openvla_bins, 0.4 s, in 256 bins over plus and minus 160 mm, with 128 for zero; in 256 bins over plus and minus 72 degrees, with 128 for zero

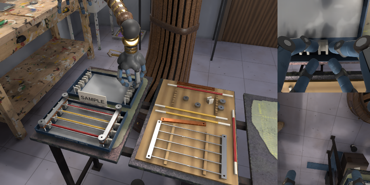R -417 -562 1415, 1 76 65, 63 50 -59, 195, tips 0 -110 179, 109 0 179, 0 109 179, -109 0 179. L -33 -51 1087, 1 76 65, -44 -58 68, 34, tips 0 26 177, 27 0 177, 0 -28 177, -26 1 177. Camera 730, -1 -76 -65

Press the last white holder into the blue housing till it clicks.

128 128 128 128 128 128 255 128 128 128 128 128 128 128 128 128 128 128 128 134 107 108 128 126 126 52 128 130 129 130 128 129 128 126 129 127 128 129
